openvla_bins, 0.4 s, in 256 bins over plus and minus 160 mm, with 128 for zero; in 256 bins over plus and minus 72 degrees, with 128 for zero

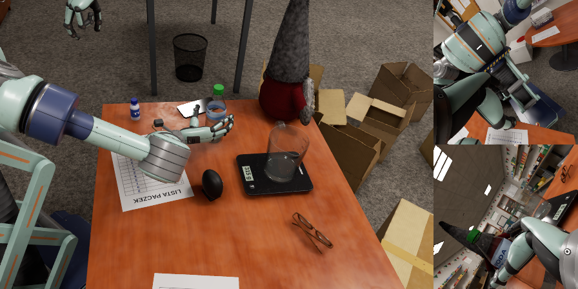R -9 -101 1160, 41 -71 57, 91 32 -27, 96, tips 15 -12 123, 21 106 124, 4 106 125, -13 107 122. L -364 -318 1011, -9 72 69, 70 -45 55, 50, tips 15 -14 124, 24 -79 126, 6 -80 125, -10 -41 66. Camera 866, 9 -71 -70

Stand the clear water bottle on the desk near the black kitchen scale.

112 142 84 128 128 128 255 128 128 128 128 128 128 128 128 128 128 128 128 128 128 128 128 128 128 132 128 128 128 128 128 128 128 128 128 128 128 128
